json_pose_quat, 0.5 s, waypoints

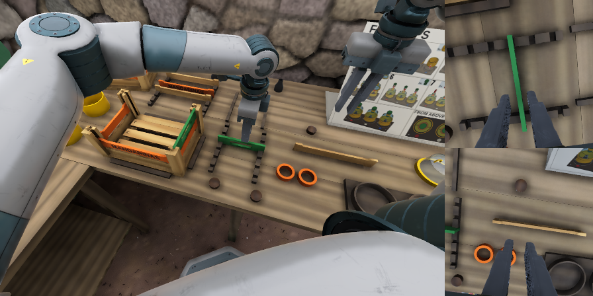R 377 -446 218, 0 0 -100, -57 -82 0, 18. L 474 -225 79, 0 0 -100, 82 -57 0, 26. Base. Head -18 54. Camera 124 -27 559, 55 -18 -81, -32 -95 0
{"right": {"position": [0.377, -0.446, 0.218], "rotation": [0.001, 0.955, -0.297, -0.001], "gripper": 0.018}, "left": {"position": [0.474, -0.225, 0.079], "rotation": [0.001, 0.886, 0.463, 0.001], "gripper": 0.026}, "base": [0.000, 0.000, 0.000], "head": [-0.323, 0.948]}

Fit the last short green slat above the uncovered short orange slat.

{"right": {"position": [0.377, -0.445, 0.218]}, "left": {"position": [0.474, -0.226, 0.022], "rotation": [0.000, 0.884, 0.467, 0.001]}}
